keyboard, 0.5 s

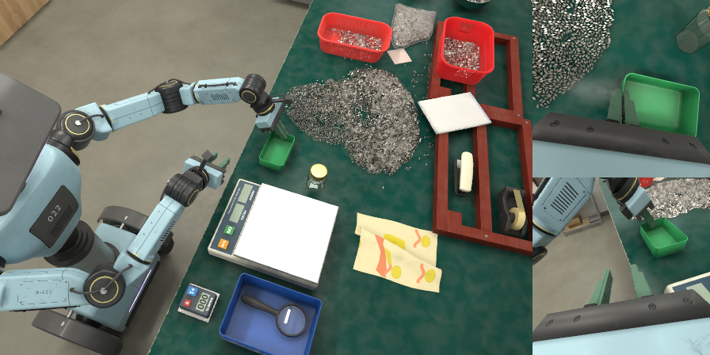R -119 967 644, 39 46 79, 89 0 -45, 34. L 82 1022 783, 51 84 -19, -36 0 -93, 2. Camera 1053, 2 86 51, 100 -2 0

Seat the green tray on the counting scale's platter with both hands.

L> a78 s33 e3 x2
